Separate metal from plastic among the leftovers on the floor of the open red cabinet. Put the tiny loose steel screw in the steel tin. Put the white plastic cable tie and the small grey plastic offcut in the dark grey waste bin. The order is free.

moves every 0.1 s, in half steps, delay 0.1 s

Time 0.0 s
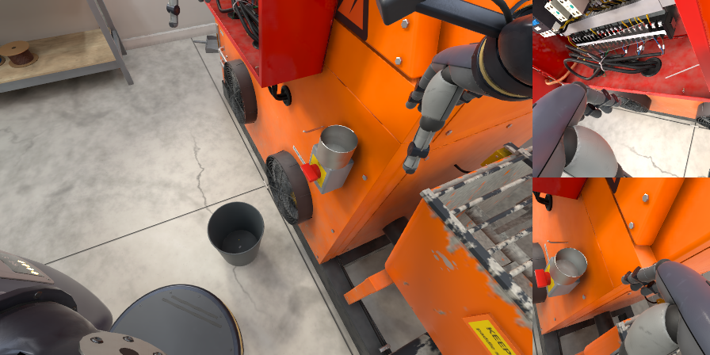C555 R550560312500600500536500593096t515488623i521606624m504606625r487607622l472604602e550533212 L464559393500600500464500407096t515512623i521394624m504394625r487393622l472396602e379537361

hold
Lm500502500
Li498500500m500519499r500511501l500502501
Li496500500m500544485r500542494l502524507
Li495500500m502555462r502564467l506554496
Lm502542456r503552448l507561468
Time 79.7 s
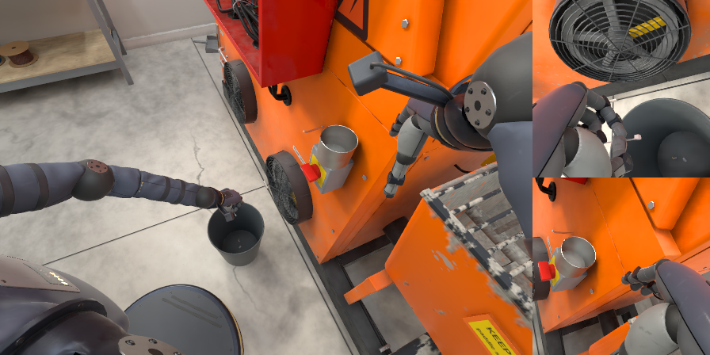C555 R550575312500600500536500593096t515488623i521606624m504606625r487607622l472604602e550547212 L473730365497600491433491427000t517459604i520448609m507455565r490458557l478458553e403624332

R498540499e500540500 L500540500e501540498
R498536499e500538500 L500536500e499538502
R500536500e500538500 L500538500e500538500
R500538500e500538500 L500538500e502538501
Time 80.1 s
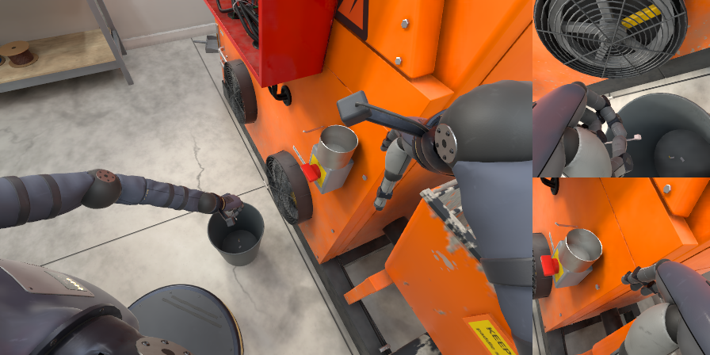C555 R550584311500600500536500593096t515488623i521606624m504606625r487607622l472604602e550556211 L473739365497600492432492427000t517459604i520448609m507455565r490458557l478458553e403632332

R500538500e500538500 L501536498e499538502
R500536500e500536500 L502534501e499538502
R500536500e500536500 L499538502e499538502
R499540502e500540500 L500542500e501540498
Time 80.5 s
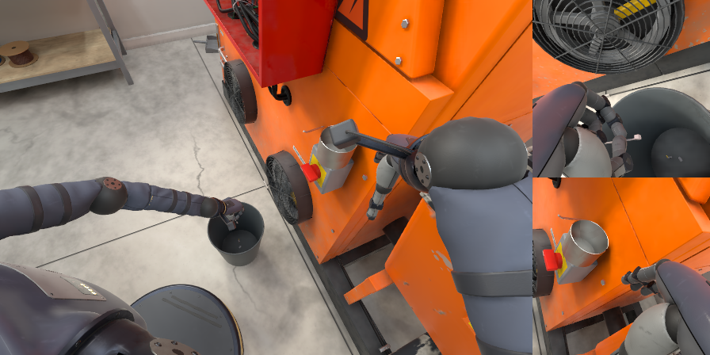C555 R550593312500600500536500593096t515488623i521606624m504606625r487607622l472604602e550564211 L473747365497600492433492427000t517459604i520448609m507455565r490458557l478458553e403641332

R499540502e500540500 L500540500e500540500
R500538500e500538500 L500538500e499538502
R498540499e500540500 L499540502e501540498
R498540499e500540500 L500540500e501540498
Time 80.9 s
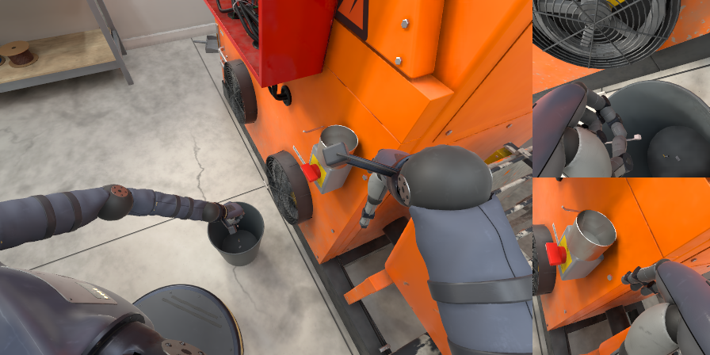C555 R550601312500600500536500593096t515488623i521606624m504606625r487607622l472604602e550573212 L473756366497600492433492427000t517459604i520448609m507455565r490458557l478458553e403649332

R500536500e500538500 L501538498e499538502
R500538500e500540500 L500538500e499540502
R500538500e500538500 L499538502e498540503
R500540500e500542500 L500542500e500542500
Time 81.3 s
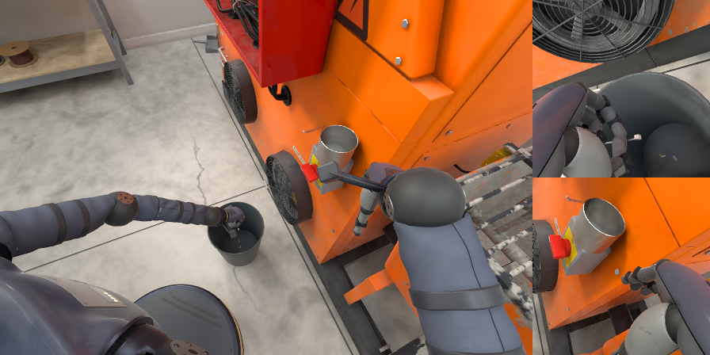C555 R550610312500600500536500593096t515488623i521606624m504606625r487607622l472604602e550582212 L473765365497600492432492427000t517459604i520448609m507455565r490458557l478458553e403658332

R500540500e500542500 L500540500e499542502
R500542500e500542500 L500542500e500540500
R500540500e500540500 L499540502e500540500
R500540500e500540500 L500540500e501540498
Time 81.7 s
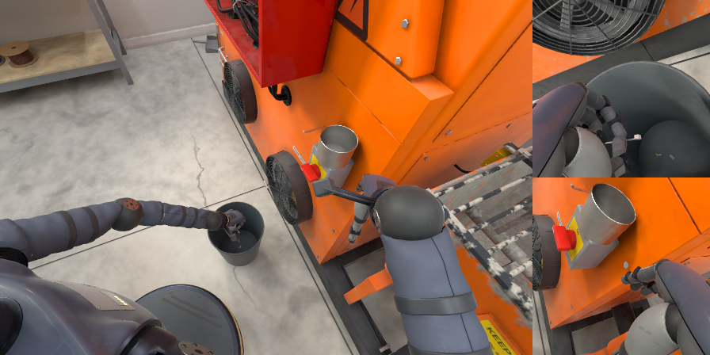C555 R550619312500600500536500593096t515488623i521606624m504606625r487607622l472604602e550591212 L473774366497600492433492427000t517459604i520448609m507455565r490458557l478458553e403667332

R498540499e500540500 L500540500e500540500
R498540499e500540500 L501540498e499540502
R500536500e498536499 L500536500e495538506
R500528500e497530500 L499528502e489534514
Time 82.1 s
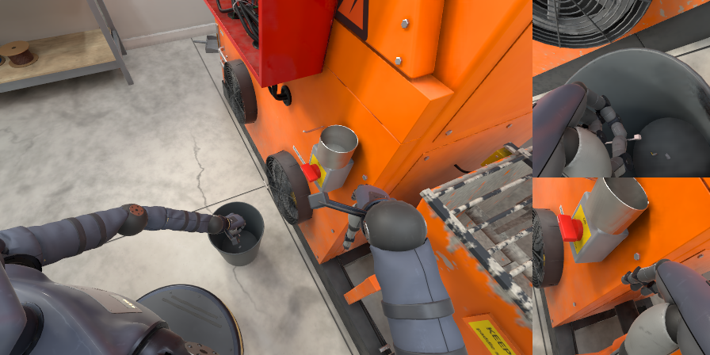C555 R550628312500600500536500593096t515488623i521606624m504606625r487607622l472604602e550600211 L473783365497600492433492427000t517459604i520448609m507455565r490458557l478458553e403676332

R499520502e497522500 L500520500e491524511
R499512502e499512502 L500512500e496514505
R500504500e500504500 Le500504500
hold
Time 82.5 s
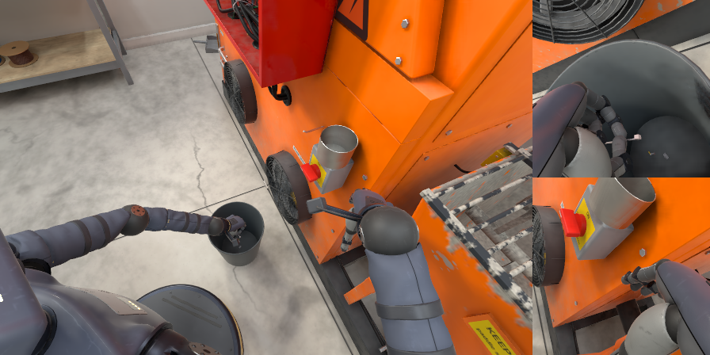C555 R550632312500600500536500593096t515488623i521606624m504606625r487607622l472604602e550605212 L473787366497600492433492427000t517459604i520448609m507455565r490458557l478458553e402682334

hold
hold
Li501504497
Lt500503501i500499498m500501503r500500502l500500501
Lt500508503i499493499m500501507r500502506l501502505
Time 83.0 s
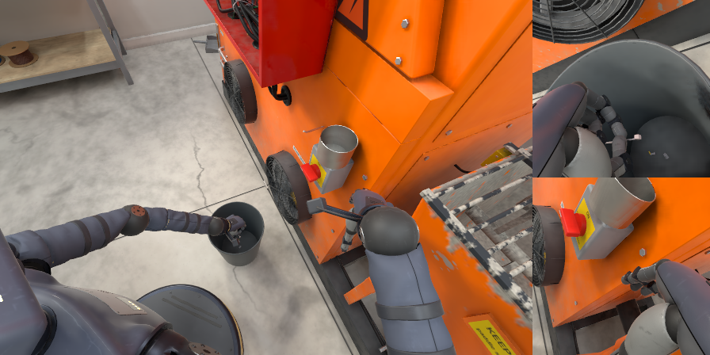C555 R550632312500600500536500593096t515488623i521606624m504606625r487607622l472604602e550605212 L473787366497600492432492427000t518459604i520448609m507455565r490458557l478458553e402682334

Lt500509502i498490499m500501508r500501504l500502504
Lt500507502i498491500
Lt500503500m500500503r500500502l500500502
hold
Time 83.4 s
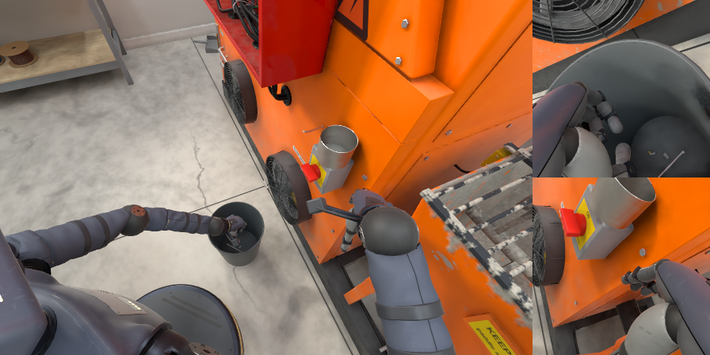C555 R550632312500600500536500593096t515488623i521606624m504606625r487607622l472604602e550605212 L473787366497600492433492427005t517468606i518438608m507456573r490459562l478460557e402682334

hold
Lr500500502l501500501
hold
hold
L498480496t499507501i499493500r500501501l500501501
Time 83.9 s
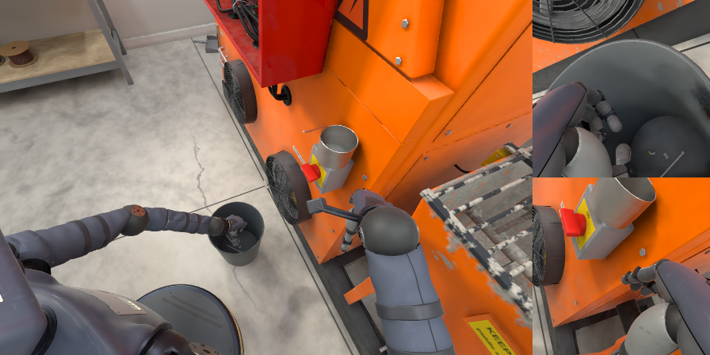C555 R550632312500600500536500593096t515488623i521606624m504606625r487607622l472604602e550605212 L473787366497600492433492427006t517468606i518437608m507456574r490459565l479460559e402682334

L493458492t499514502i498485500
L491434493t498517503i498484503
L490418490
L489404488
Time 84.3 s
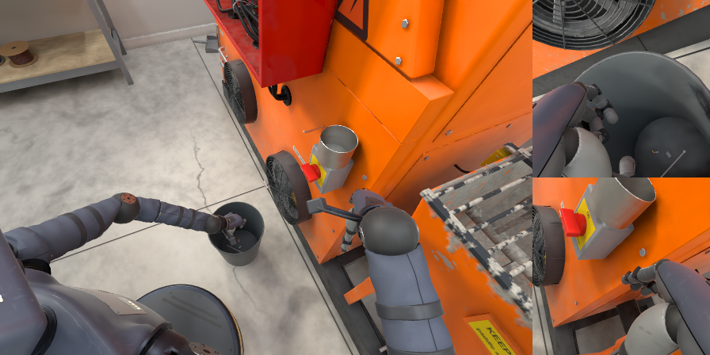C555 R550632312500600500536500593096t515488623i521606624m504606625r487607622l472604602e550605212 L471776364497600492433492427029t516483609i516422610m507456574r490460566l478461560e395677342

L487400487
L487400487
L490408487
L492424488
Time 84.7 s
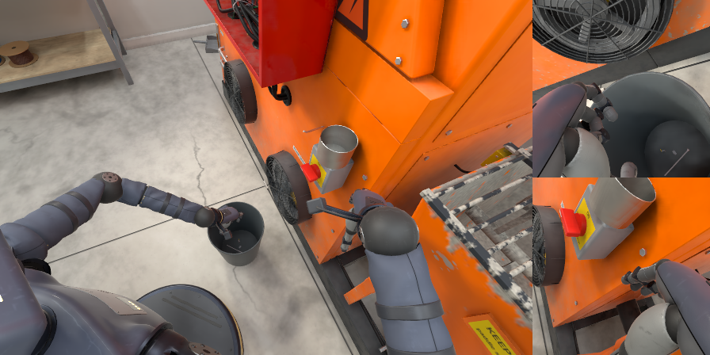C555 R550632312500600500536500593096t515488623i521606624m504606625r487607622l472604602e550605212 L469754361497600492433492427033t515487609i516420611m507456574r490460566l478461560e384665352

L493444492
L495470496
L498490499
hold
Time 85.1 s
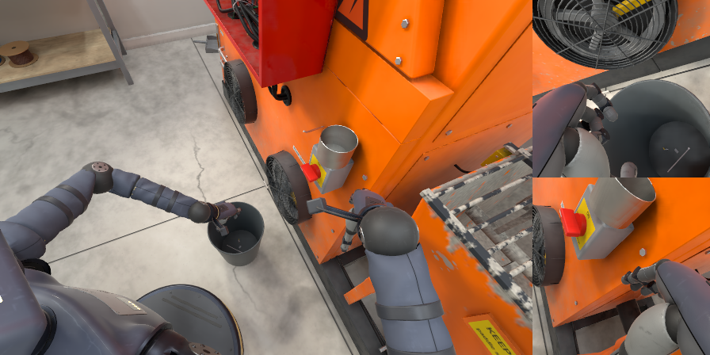C555 R550632312500600500536500593096t515488623i521606624m504606625r487607622l472604602e550605212 L467744360497600492432492427033t515487609i516420611m507456574r490460566l478461560e380658356

hold
hold
hold
hold
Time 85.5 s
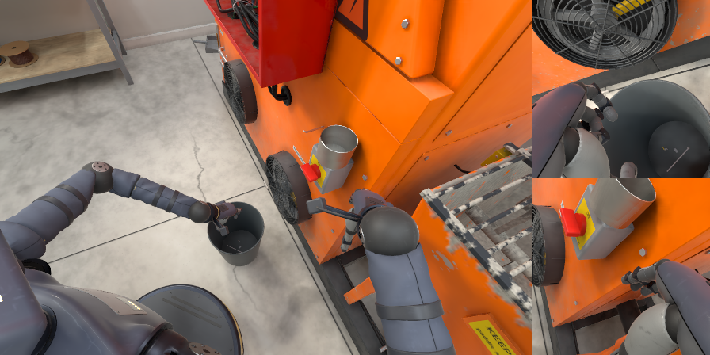C555 R550632312500600500536500593096t515488623i521606624m504606625r487607622l472604602e550605212 L468744360497600492432492427033t515487609i516420611m507456574r490460566l478461560e380658357

hold
hold
hold
hold
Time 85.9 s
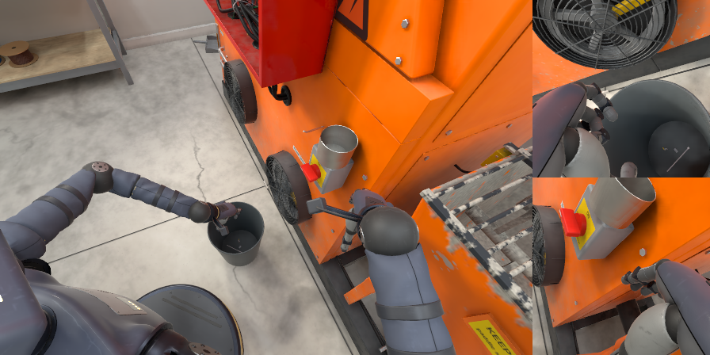C555 R550632312500600500536500593096t515488623i521606624m504606625r487607622l472604602e550605212 L468744360497600492432492427033t515487609i516420611m507456574r490460566l478461560e380658357

done
